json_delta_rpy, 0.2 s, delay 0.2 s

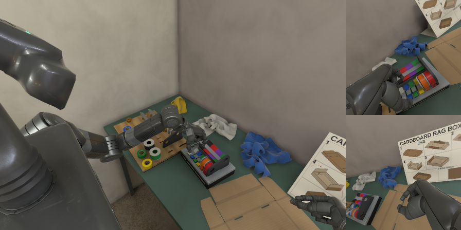R 520 -238 209, -5 78 -62, 95 -14 -26, 3, tips 15 33 124, 16 60 125, 6 44 74, -10 40 66, -21 39 60. L 488 152 136, -2 -13 -99, -99 15 0, 38, tips 14 -10 124, 15 -83 126, 6 -43 73, -10 -41 63, -22 -39 59. Base. Camera 71 -235 741, 48 64 -60, 79 -61 -3

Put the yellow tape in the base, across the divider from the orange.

{"right": {"position": {"x": -0.4, "y": 0.3, "z": 0.2}}, "left": {"position": {"x": -43.8, "y": 36.5, "z": -11.7}, "rotation": {"roll": 11.5, "pitch": -1.7, "yaw": -0.6}, "ring": {"ring_x": 0.0, "ring_y": 0.1, "ring_z": 0.9}}}
